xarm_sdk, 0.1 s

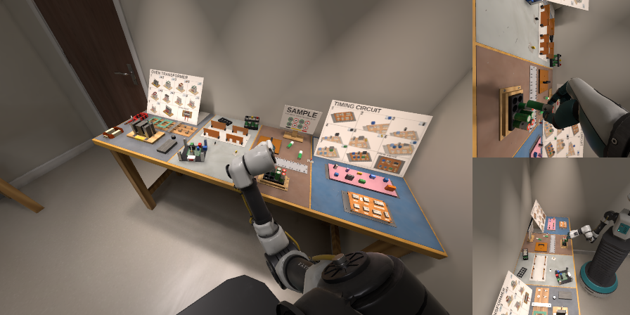R 429 -412 134, -7 -69 -72, 98 -17 7, 6, tips 16 32 124, 15 61 126, 7 45 63, -10 42 57, -22 41 51. Base. Head -30 38. Camera 107 -46 567, 63 -39 -67, -50 -87 4
arm.set_servo_cartesian([429.4, -411.6, 133.7, 174.8, 44.1, 76.7])
arm.set_gripper_position(51)
arm.move_thumb(16.3, 32.1, 124.5)
arm.move_index(15.4, 60.8, 125.9)
arm.move_middle(6.7, 45.1, 63.1)
arm.move_ring(-10.4, 42.4, 56.8)
arm.move_little(-21.8, 41.3, 51.4)
base.move(0.0, 0.0, 0.0)
head.move(-30.0, 38.0)

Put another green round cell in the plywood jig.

arm.set_servo_cartesian([423.7, -419.1, 119.1, 179.2, 49.3, 83.2])
arm.set_gripper_position(0)
arm.move_thumb(17.1, 40.3, 122.4)
arm.move_index(16.6, 52.6, 123.6)
arm.move_middle(6.6, 45.1, 63.1)
arm.move_ring(-10.6, 42.4, 56.8)
arm.move_little(-21.0, 40.5, 51.9)
base.move(0.1, 0.0, 0.0)
head.move(-29.9, 38.0)
